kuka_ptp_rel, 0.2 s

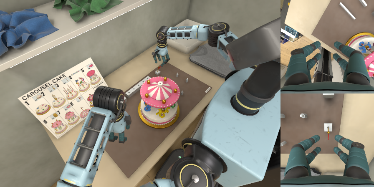R joints 90 49 -104 64 -84 77 -160, 568 -372 955, 0 1 -100, 100 -8 -1, 36, tips 18 -26 131, 19 26 131, -19 26 131, -19 -26 131. L joints 95 68 -75 133 -76 102 7, 342 220 1118, 0 0 -100, 51 -86 0, 32, tips 19 24 131, 19 -24 131, -19 -24 131, -19 24 131. Torso joints 760. Base. Camera 108 334 1664, 43 -44 -79, -76 -65 -6

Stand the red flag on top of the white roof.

R: PTP_REL {A1 -0.36, A2 -0.32, A3 0.07, A4 -0.78, A5 0.18, A6 -0.07, A7 -0.85}
R: GRIP(36.1)
L: PTP_REL {A1 -0.01, A2 -0.06, A3 -0.02, A4 -0.07, A5 -0.02, A6 0.01, A7 -0.01}
